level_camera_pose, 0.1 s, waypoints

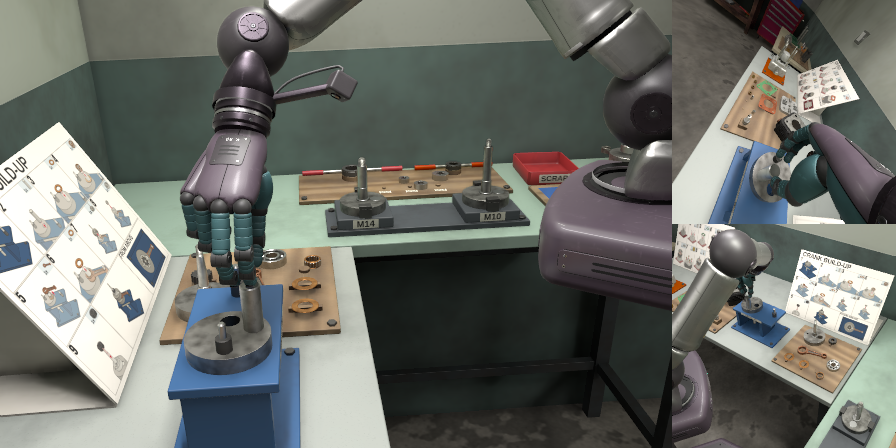R -101 289 572, -1 100 0, -20 0 -98, 27, tips 15 26 124, 23 68 125, 6 68 126, -10 40 66, -21 39 60. Base. Camera 491, -1 40 92, 100 4 0
R475572393499600500480500402027t500500500i500500500m500500500r500500500l500500500 B500500500

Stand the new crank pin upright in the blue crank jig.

R475576393499600500480500402027i500501500r500500499
